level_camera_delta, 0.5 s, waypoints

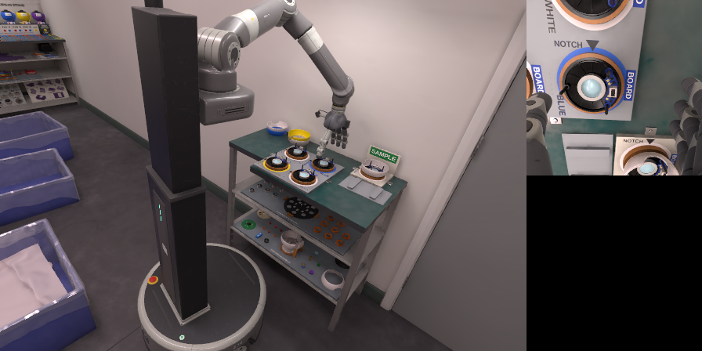R 362 578 1217, 1 100 0, 66 -1 75, 152, tips 0 -89 177, 30 87 178, 0 86 179, -30 87 178. Base. Camera 674, 5 53 85, 100 -9 0

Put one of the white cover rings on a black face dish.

R426501615499444501480t500510499i500487500m500489499r500487500 B500500500
